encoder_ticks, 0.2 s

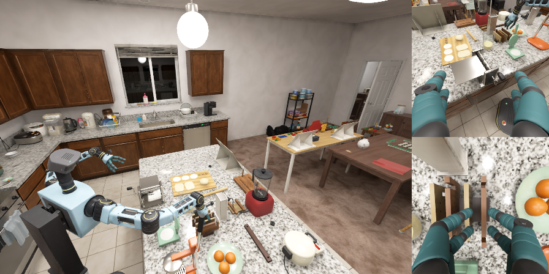R joints 62 83 -68 65 -97 70 -63, 447 -668 133, 19 -17 -97, -70 -72 -1, 25, tips 19 -20 131, 19 21 131, -19 21 131, -19 -20 131. L joints 73 69 -54 116 -64 60 -117, 471 129 357, 28 -77 -58, -94 -34 0, 112, tips 19 66 131, 19 -66 131, -19 -66 131, -19 66 131. Torso joints 825. Base. Camera -324 -1043 1127, 83 39 -40, 42 -91 -2
2752,2995,1279,2790,945,2845,1331,25,19,-20,131,19,21,131,-19,21,131,-19,-20,131,2874,2837,1430,3373,1322,2728,720,112,19,66,131,19,-66,131,-19,-66,131,-19,66,131,825,0,0,2048

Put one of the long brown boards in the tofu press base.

2744,2988,1274,2776,949,2831,1325,25,19,-20,131,19,21,131,-19,21,131,-19,-21,131,2874,2837,1430,3373,1322,2728,720,112,19,66,131,19,-66,131,-19,-66,131,-19,66,131,825,0,0,2048
